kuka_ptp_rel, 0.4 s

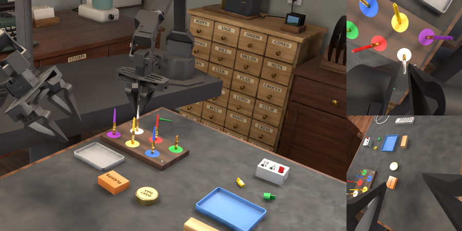R joints 20 9 98 29 40 147, 514 -234 201, 42 49 -77, 62 -77 -15, 66. L joints 56 25 88 0 68 168, 316 94 87, -1 0 -100, -93 -38 1, 13. Camera 1185 -601 597, -65 63 -42, 65 75 10

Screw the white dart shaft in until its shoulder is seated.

L: PTP_REL {A1 -0.15, A2 0.00, A3 0.00, A4 0.03, A5 -0.07, A6 -24.58}
L: GRIP(0.0)
